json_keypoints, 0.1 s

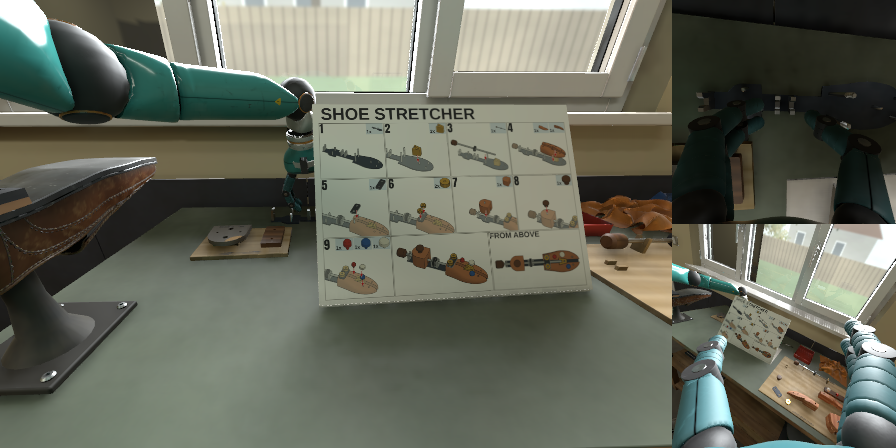R 478 -389 449, 42 90 -7, 86 -38 34, 126, tips 0 -75 146, 12 74 147, -12 74 147. L 610 480 51, 26 14 -96, 66 -75 7, 45, tips 0 32 145, 12 -30 147, -12 -30 147. Base. Head 39 24. Camera 179 58 259, 71 57 -41, 62 -78 0
{"right": {"points": [427.4, -497.3, 457.5, 415.4, -361.2, 424.6, 541.2, -416.7, 473.9], "thumb": [0.0, -74.9, 145.6], "index": [11.5, 73.6, 146.7], "middle": [-11.5, 73.6, 146.7]}, "left": {"points": [578.9, 463.5, 165.8, 630.9, 456.0, 53.2, 588.4, 504.4, 48.8], "thumb": [0.0, 31.6, 145.0], "index": [11.5, -30.0, 146.9], "middle": [-11.5, -30.1, 146.9]}, "base": [0.0, 0.0, 0.000], "head": [0.674, 0.417]}

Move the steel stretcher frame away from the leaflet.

{"right": {"points": [427.5, -497.3, 457.4, 415.4, -361.2, 424.6, 541.3, -416.6, 473.9]}, "left": {"points": [581.1, 463.9, 157.2, 633.0, 456.6, 44.6, 590.8, 504.7, 40.3], "thumb": [0.0, 31.4, 144.9], "index": [11.5, -29.7, 146.9], "middle": [-11.5, -29.8, 146.9]}, "head": [0.673, 0.417]}
